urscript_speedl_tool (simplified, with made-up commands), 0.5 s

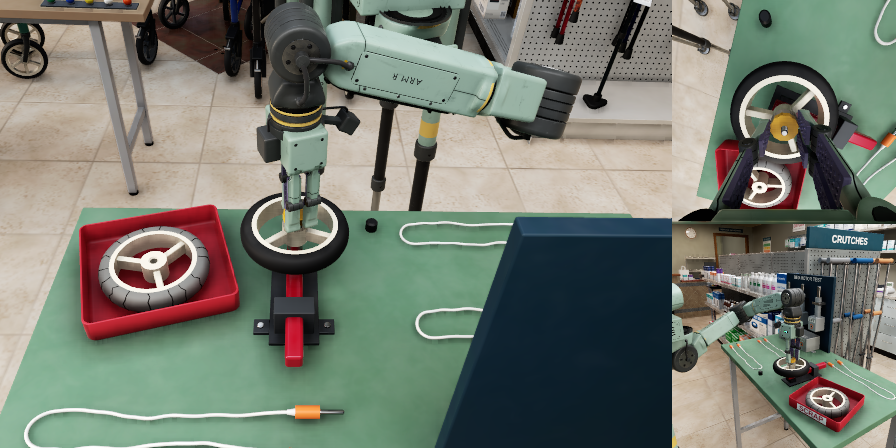R -27 551 624, 0 100 0, 42 0 -91, 33. Camera 670, 4 68 73, 100 -6 0

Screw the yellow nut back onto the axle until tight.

speedl(in_tool([0.000, -0.002, 0.000, 0.00, 0.00, 0.00]), a=5)
rq_move(152)
